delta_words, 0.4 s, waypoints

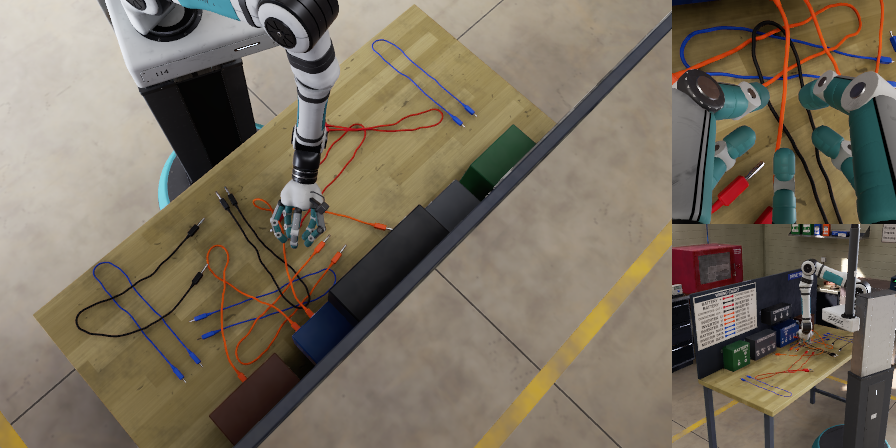R -49 1246 366, -12 65 -75, -91 24 35, 45, tips 0 -31 147, 29 -10 146, 18 25 146, -18 25 146, -29 -10 146. Base. Camera 1351, 4 95 31, 100 -4 0

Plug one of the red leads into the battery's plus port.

R right 13 down 28 away 47 tipaway 4 cw 23 tipright 1t500500500i500500500m499499500r500500500l499500500 B500500500
